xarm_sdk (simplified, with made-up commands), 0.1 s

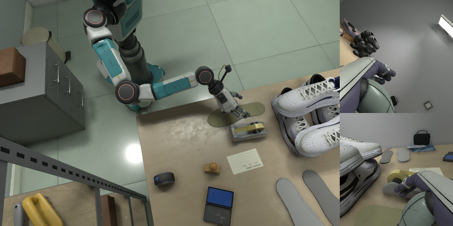R 793 -131 53, 56 46 -69, 67 -74 5, 75, tips 15 3 122, 24 93 122, 6 94 123, -9 31 78, -18 32 71. L 490 165 390, 24 -96 17, -97 -24 -1, 93, tips 15 10 122, 21 -103 119, 4 -105 123, -13 -106 119, -28 -101 98. Camera 826 -614 937, -29 30 -91, 83 55 -8
right.set_servo_cartesian([793.0, -130.5, 53.3, 176.2, -46.6, 44.5])
right.set_gripper_position(689)
right.move_thumb(15.3, 3.3, 122.4)
right.move_index(23.8, 93.2, 121.8)
right.move_middle(6.3, 94.2, 122.9)
right.move_ring(-8.6, 31.4, 77.9)
right.move_little(-18.5, 32.2, 70.5)
left.set_servo_cartesian([490.3, 164.7, 390.2, -1.6, -80.0, 105.5])
left.set_gripper_position(850)
left.move_thumb(15.0, 9.7, 122.0)
left.move_index(21.3, -103.4, 119.1)
left.move_middle(4.0, -104.9, 122.9)
left.move_ring(-12.6, -105.6, 119.4)
left.move_little(-28.4, -101.5, 98.4)

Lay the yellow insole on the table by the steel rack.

right.set_servo_cartesian([797.5, -130.5, 42.6, 176.1, -46.6, 44.6])
right.set_gripper_position(725)
right.move_thumb(15.2, 0.4, 122.6)
right.move_index(23.7, 94.5, 122.0)
right.move_middle(6.3, 94.6, 122.9)
right.move_ring(-9.6, 31.4, 77.9)
right.move_little(-17.7, 32.4, 70.9)
left.set_servo_cartesian([490.3, 164.7, 390.2, -1.6, -80.0, 105.4])
